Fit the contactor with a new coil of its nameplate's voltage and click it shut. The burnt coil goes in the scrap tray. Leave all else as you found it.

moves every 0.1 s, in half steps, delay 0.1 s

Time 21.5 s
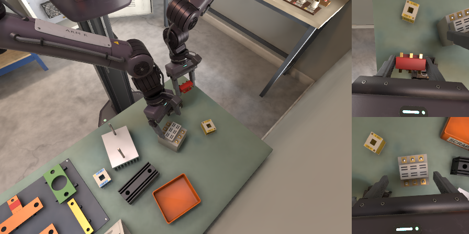C561 R500645330533592478447498415095e418542320 L521644365522593470420500440066e551554440

R491486558499516496500e533496517 L597508458
R490498562499516496500e540502521 L593512450
R489506564497518497500e541516523 L590514445498502499500
R492508568497518497500e546522528 L585514442
R491510566498516499500 L579518437
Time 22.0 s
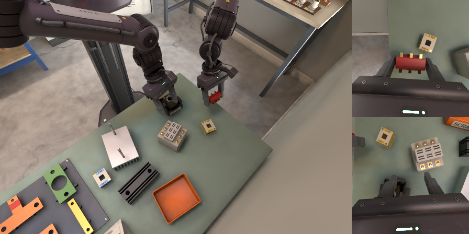C561 R498643347532590471434499425062e428543326 L548648352522593470420500440066e551554439

R491514564500516498500 L574520431
R490520560499516496500 L566524424500502500500
R491522554497514497500 L558526418
R493520545498512499500 L546528419500500498500
R493518537500510498500 L532528422e436528392
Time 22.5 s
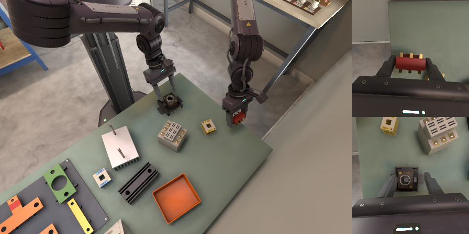C561 R497648363530589465424499435062e440551336 L569655331521593469419499441066e543560418

R493516529500508498500 L520522438
R493514522500506498500 L509510453
R495508514 L499506478
R496502507
hold
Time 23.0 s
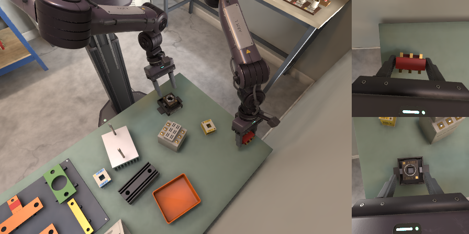C561 R496652369529588463421500439062e444554340 L573660318522593469419500441066e532565404

L497496505
hold
hold
hold
L493496504
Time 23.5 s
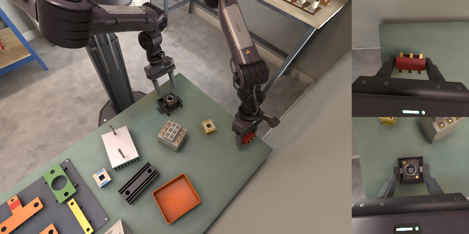C561 R496652369529588463421500439062e444554340 L574660318522593469419500441066e532565404

R496500499 L491494504
hold
L495496503
hold
hold
R501508498 L495510503
